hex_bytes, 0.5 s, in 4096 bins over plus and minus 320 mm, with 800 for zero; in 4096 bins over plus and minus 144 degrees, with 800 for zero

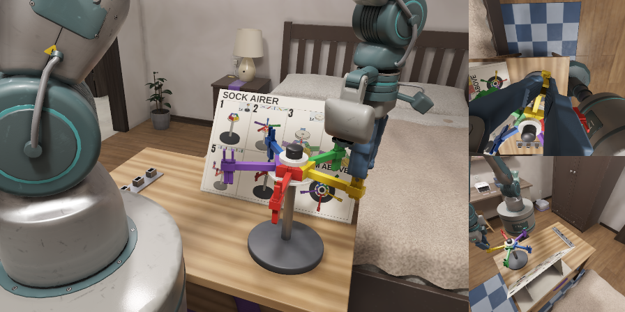R 223 290 540, 0 100 0, -63 0 -78, 9. Camera 543, 1 44 90, 100 -1 0

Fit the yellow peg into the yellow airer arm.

7FF7FE84B800800800FFF
